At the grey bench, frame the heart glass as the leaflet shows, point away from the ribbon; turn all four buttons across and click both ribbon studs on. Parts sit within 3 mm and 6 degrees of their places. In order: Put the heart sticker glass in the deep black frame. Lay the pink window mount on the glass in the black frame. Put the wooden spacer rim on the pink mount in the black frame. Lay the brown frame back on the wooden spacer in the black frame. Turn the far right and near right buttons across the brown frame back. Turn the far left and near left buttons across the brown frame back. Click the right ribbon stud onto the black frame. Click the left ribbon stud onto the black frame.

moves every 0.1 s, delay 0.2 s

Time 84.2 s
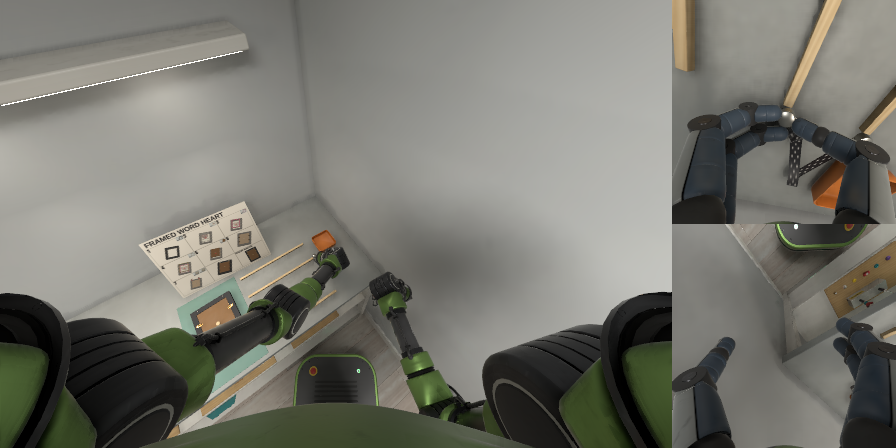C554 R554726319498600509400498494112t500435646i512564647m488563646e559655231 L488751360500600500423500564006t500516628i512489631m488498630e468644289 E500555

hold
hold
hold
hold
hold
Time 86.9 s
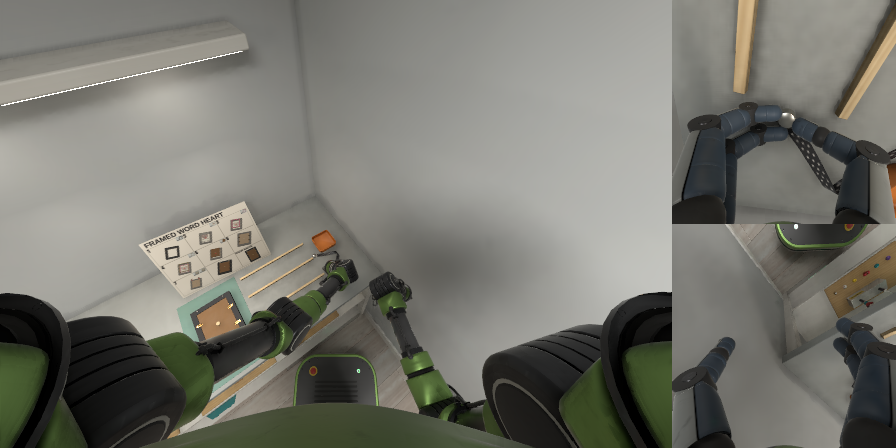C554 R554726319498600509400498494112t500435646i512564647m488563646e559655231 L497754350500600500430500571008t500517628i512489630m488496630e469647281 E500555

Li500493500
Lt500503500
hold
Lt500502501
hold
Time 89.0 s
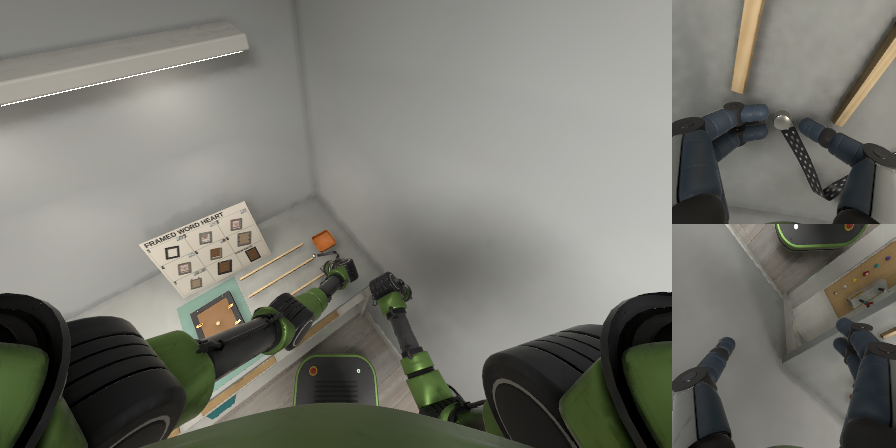C554 R554726319498600509400498494112t500435646i512564647m488563646e559655231 L496754350499600500424499565027t500523629i512479630m488479630e470645284 E500555

Li500505500m500505500
Lt500496501i500505500m500505500
Lt500496501i500505500m500505500
Li500505500m500505500
Lt500496501i500505500m500505500
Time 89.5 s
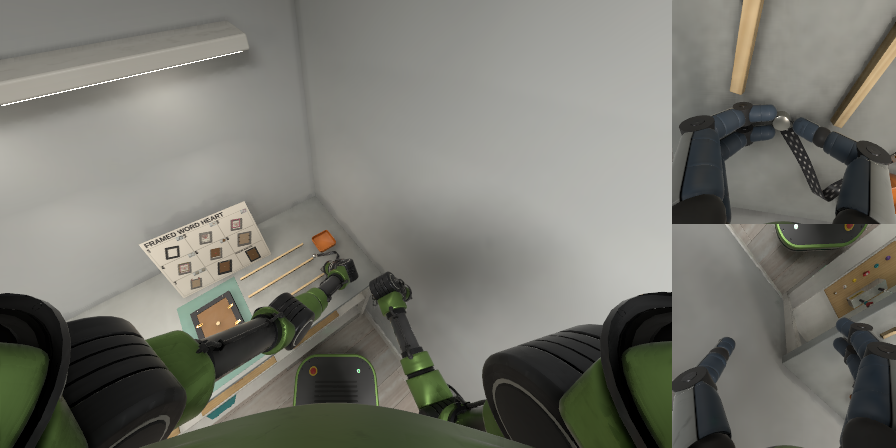C554 R554726319498600509400498494112t500435646i512564647m488563646e559655231 L496754350499600500424499565013t500516629i512486630m488486630e470645284 E500555

Lt500501501i500499500m500505500
Lt500499500i500501499m500500499
Lt500497498i500503498m500502498
L499502498t500494497i500506497m500503497
Lt500494497m500504498
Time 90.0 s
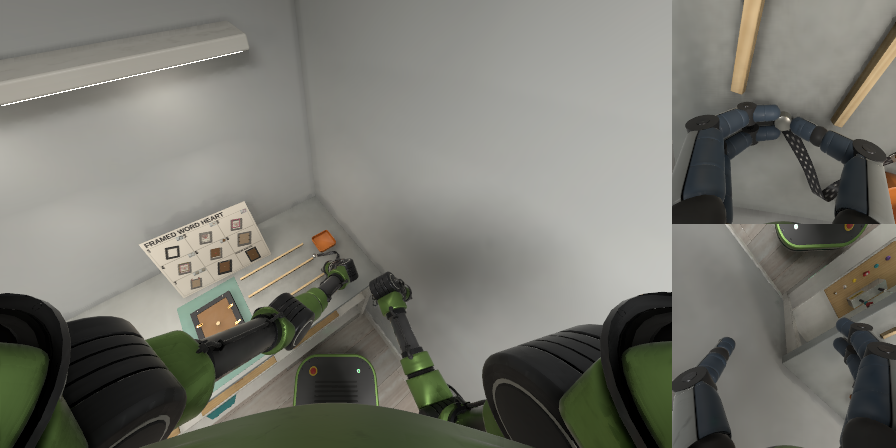C554 R554726319498600509400498494112t500435646i512564647m488563646e559655231 L496754350499600500424499564009t500515629i512488631m488489631e470645284 E500555

hold
hold
hold
hold
hold
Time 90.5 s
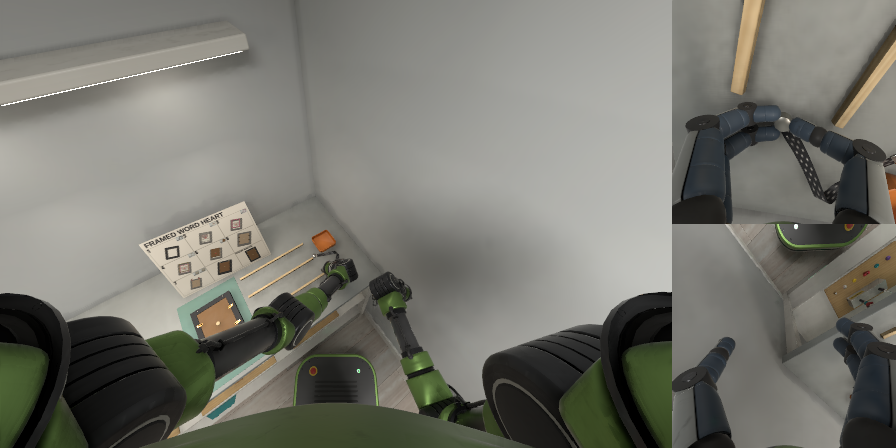C554 R554726319498600509400498494112t500435646i512564647m488563646e559655231 L496755350500600500424500564008t500514628i512488630m488489630e470645284 E500555

L499498498
L499494498
L499492498
L500490499
L500493499
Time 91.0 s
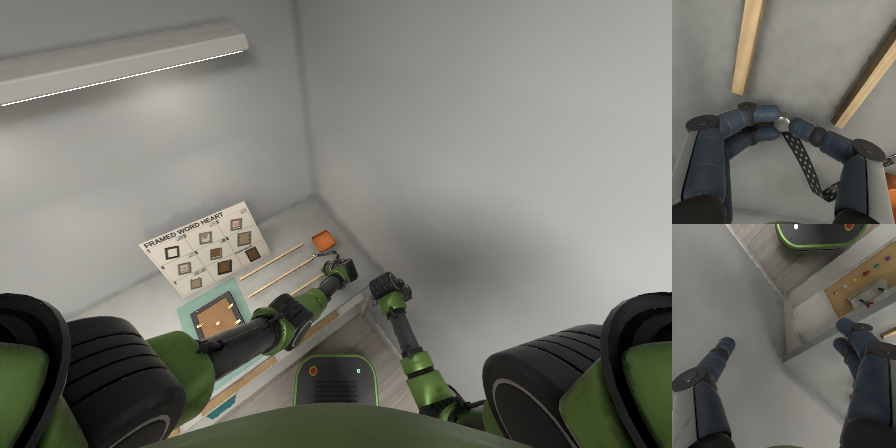C554 R554726319498600509400498494112t500435646i512564647m488563646e559655231 L496754350499600500424500565007t500513628i512488631m488489630e469647282 E500555

hold
hold
hold
L501495495
L502491489
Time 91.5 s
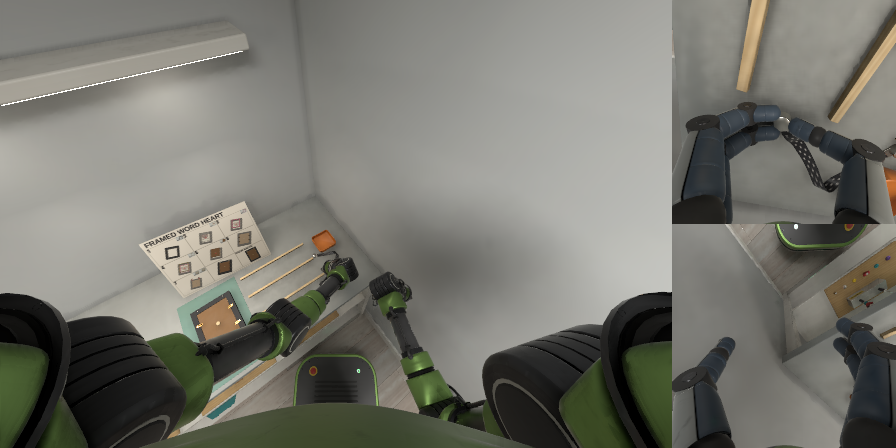C554 R554726319498600509400498494112t500435646i512564647m488563646e559655231 L496752350499600500424500565007t500513628i512488631m488489630e468647281 E500555

L504485477
L506481466
L507482456
L506486450
L501491449500499499500
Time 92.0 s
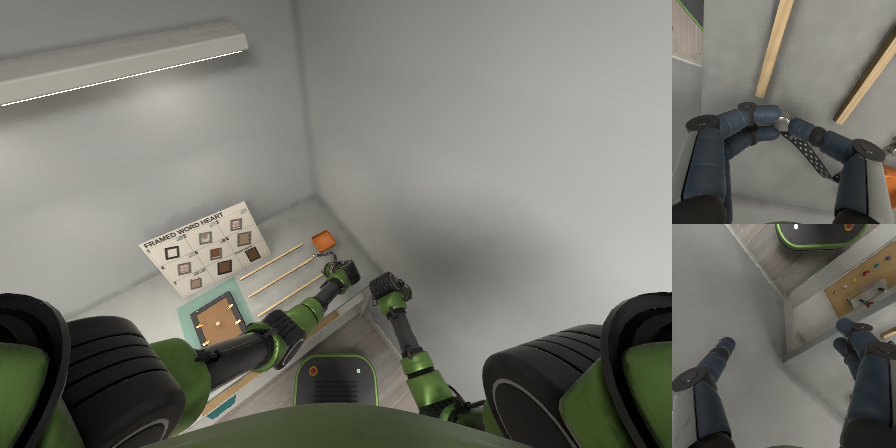C554 R554726319498600509400498494112t500435646i512564647m488563646e559655231 L498747342499600500424499565007t500513628i512488631m488489630e462652269 E500555

L496493452
L487495462499498499500
L478496473499497499500
L466497486499495499500
L457497497500494499500
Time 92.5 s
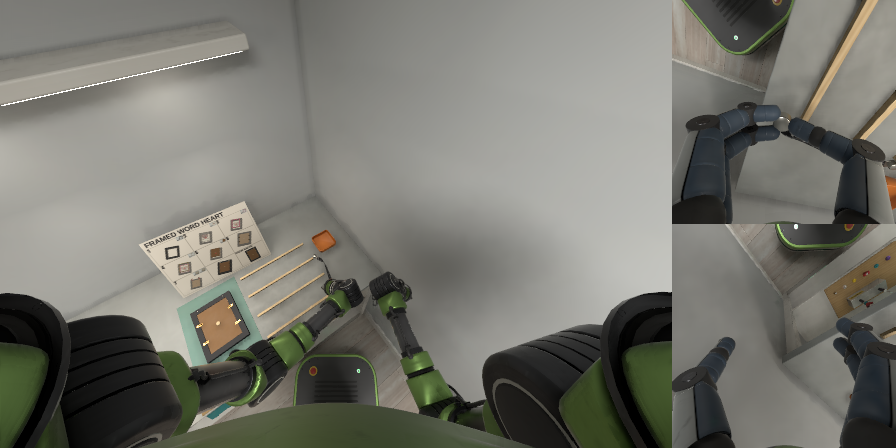C554 R554726320498600509400498494112t500435646i512564647m488563646e559655231 L497743323500600500423500563007t500513628i512488631m488489630e451656255 E500555

L450497505500493499500
L446497509500493499500
L444497511500492499500
L443497511500492500500
L444497512500492500500
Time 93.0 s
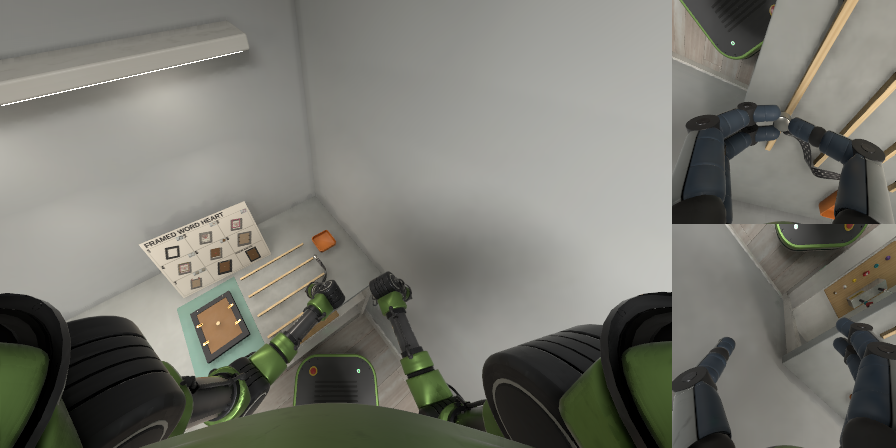C554 R554726320498600509400498494112t500435646i512564647m488563646e559655231 L478742323502600500417502556007t500513628i512488631m488489630e444657247 E500555

L444498511500493500500
L444497511500493499500
L444497508500493499500
L445497503500492500500
L446497497500492500500
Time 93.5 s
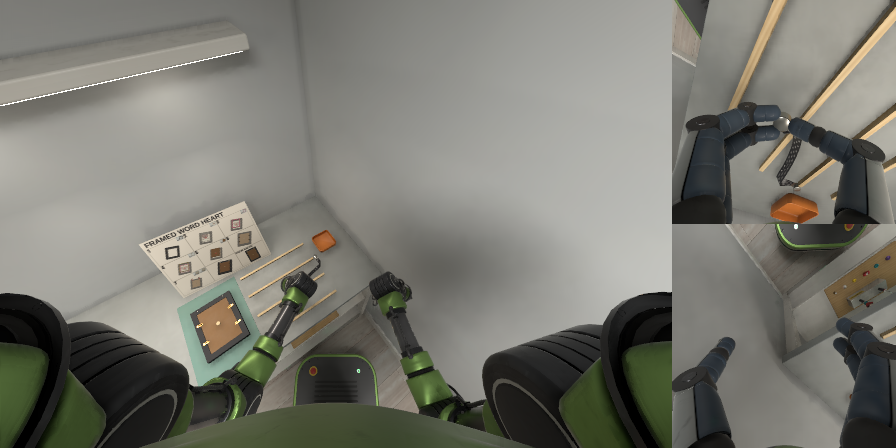C554 R554726320498600509400498494112t500435646i512564647m488563646e559655231 L454741329505600499412504546007t500513628i512488631m488489630e443657243 E500555

L447496490500491500500
L448496483500491499500
L449496476500490500500
L450496472500490500500
L451496471500490500500
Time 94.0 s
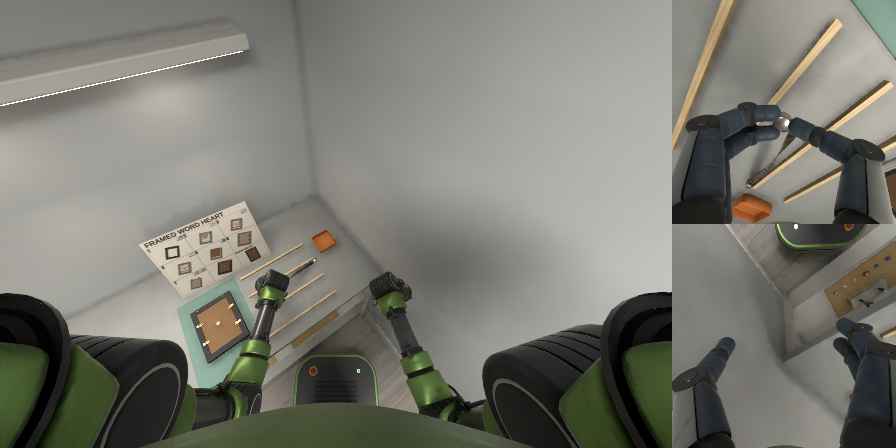C554 R554726319498600509400498494112t500435646i512564647m488563646e559655231 L431740326507600499407507535007t500513628i512488631m488489630e445656237 E500555

L451496470500490499500
L451496471500490499500
L451496471500490499500
L451496473500490500500
L451497475499490500500
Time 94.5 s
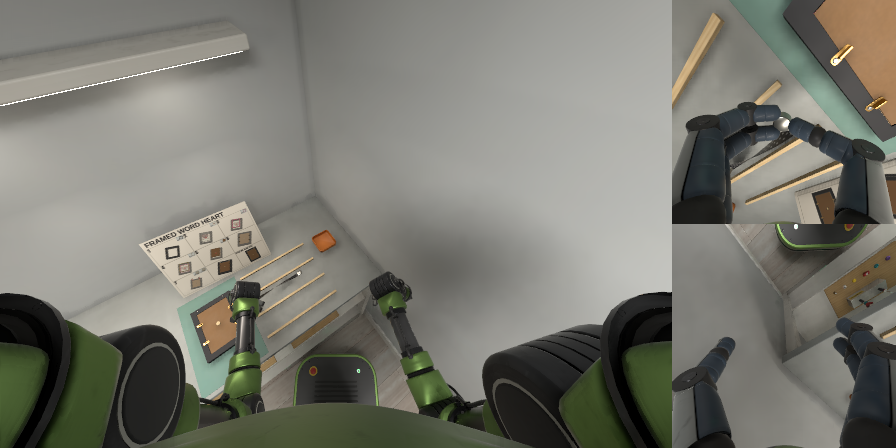C554 R554726320498600509400498494112t500435646i512564647m488563646e559655231 L410738314509600500403509521007t500513628i512488631m488489630e450655233 E500555

L454498484499490500500
L457500495499490499500
L461502511499490499500
L464504524499491499500
L467506536499490499500
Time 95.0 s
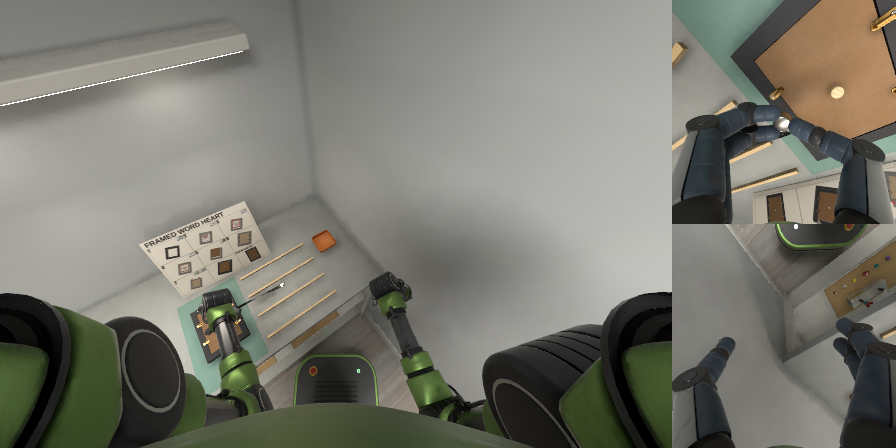C554 R554726320498600509400498494112t500435646i512564647m488563646e559655232 L391737307511599501401511506007t500513628i512488631m488489630e450656240 E500555

L470507543499490499500
L471507547500490499500
L472507548500490499500
L474507545500491499500
L478507539500491499500
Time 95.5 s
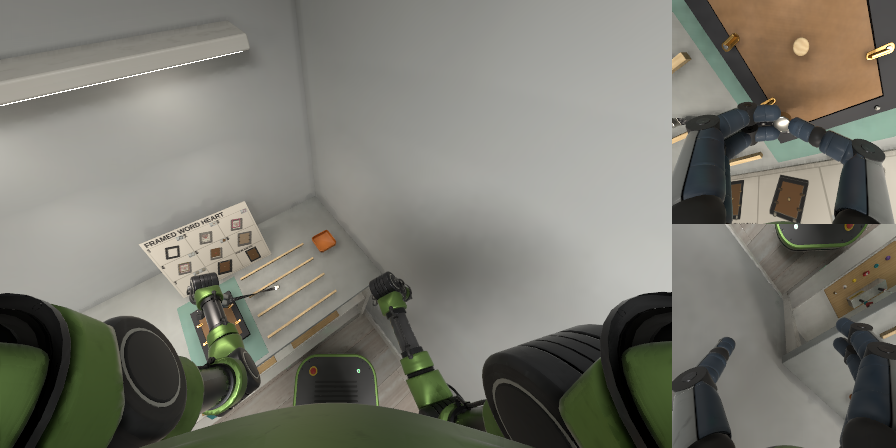C554 R554726319498600509400498494112t500435646i512564647m488563646e559655231 L377741323513599502401513491007t500513628i512488631m488489630e435655261 E500555

L486506527500493499500
L494506514500494499500
L505507497500496500500
L513507484
L515507480
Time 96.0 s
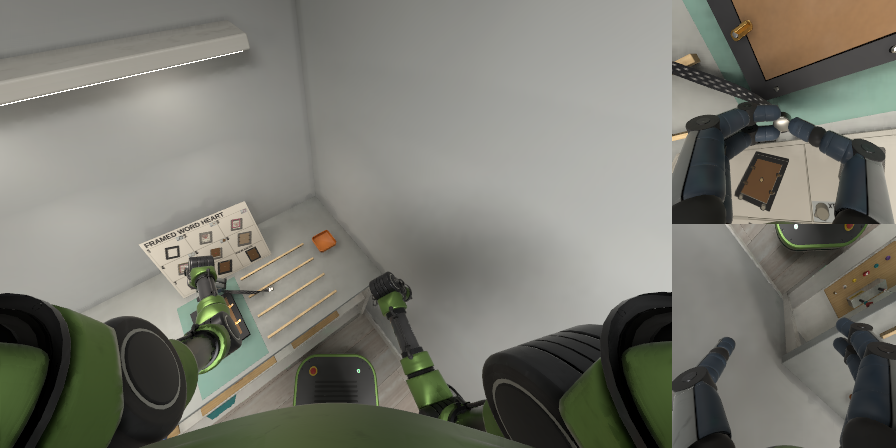C554 R555726319498600509400498494112t500435646i512564647m488563646e560655231 L370744336514599503403515480007t500513628i512488631m488489630e426651274 E500555

L512505484
L507504491
hold
hold
hold
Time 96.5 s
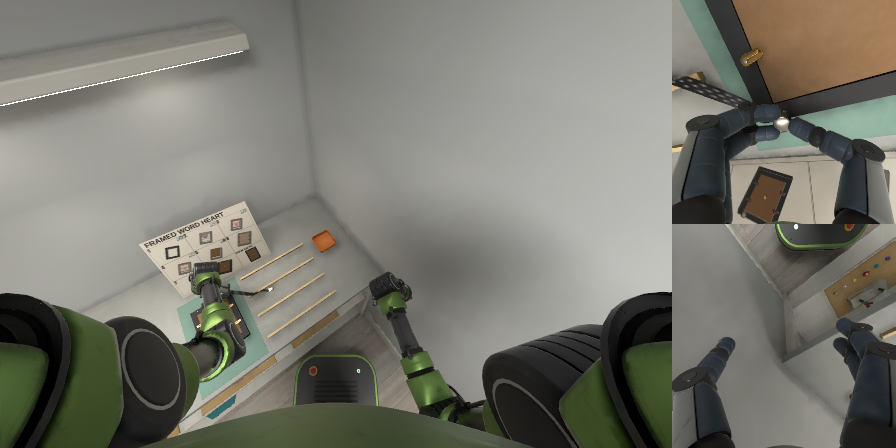C554 R554726320498600509400498494112t500435646i512564647m488563646e559655231 L374747331514599503403514479007t500513628i512488631m488489630e429653269 E500555

hold
hold
hold
hold
L500501499
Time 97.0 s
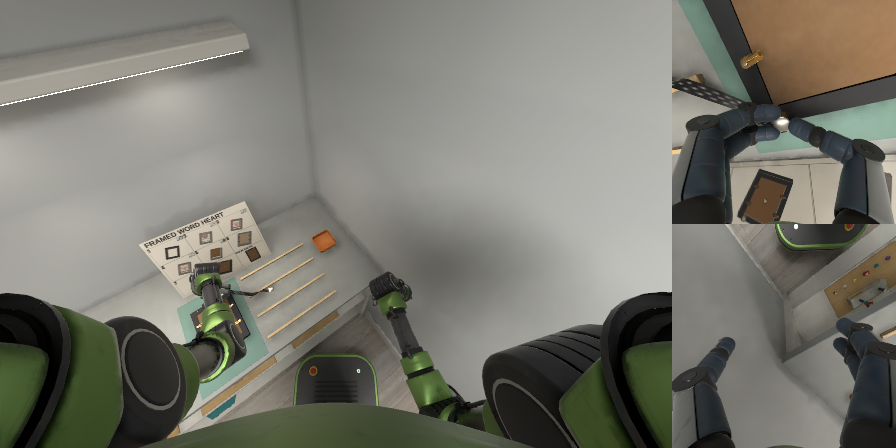C554 R554726319498600509400498494112t500435646i512564647m488563646e559655231 L375747331514599503403514479007t500513628i512488631m488489630e429653269 E500555

L500503498
L500504498500501500500
L501504498
L501503499
L501503499
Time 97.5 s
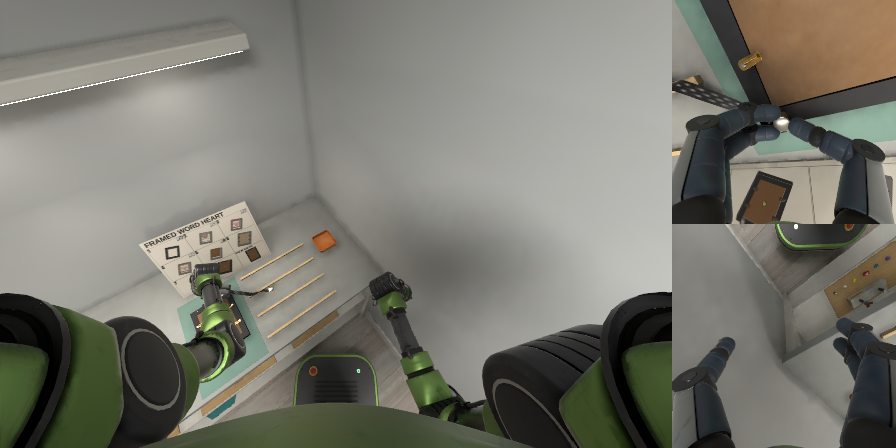C554 R554726319498600509400498494112t500435646i512564647m488563646e559655231 L374748331514599503403514479007t500513628i512488631m488489630e429653269 E500555

L501504499
L501504499
L500505499
L501505499
L501505499
